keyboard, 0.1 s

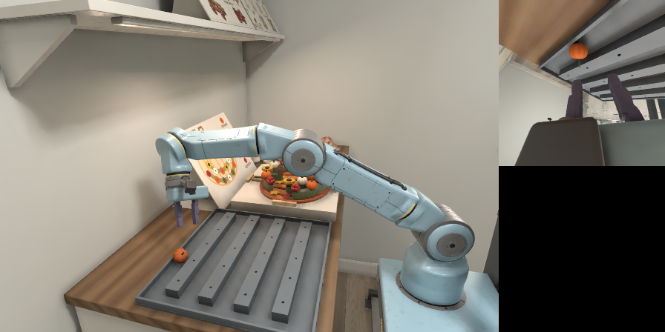R -187 396 700, 7 91 -40, 73 22 64, 35. Base. Camera 1363, -1 34 94, 100 4 0

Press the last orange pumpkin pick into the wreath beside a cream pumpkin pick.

> a6 f10 s4 k1 e1 l1
